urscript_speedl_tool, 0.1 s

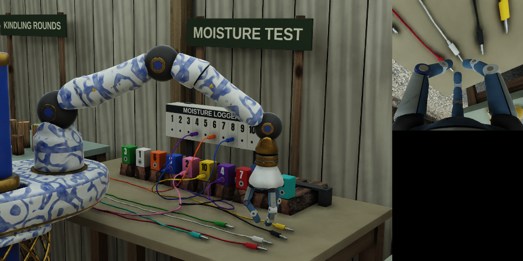R 190 510 1493, 0 100 -1, 97 0 -25, 23, tips 0 -19 147, 17 10 146, -17 10 147. Base. Camera 1364, 0 18 98, 100 -1 0

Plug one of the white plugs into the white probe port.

speedl(in_tool([0.019, -0.046, 0.026, 0.00, 0.00, 0.00]), a=5)
rq_move(214)
set_thumb([0.000, 0.000, 0.000])
set_index([0.000, 0.000, 0.000])
set_middle([0.000, 0.000, 0.000])
set_base([0.000, 0.000, 0.00])
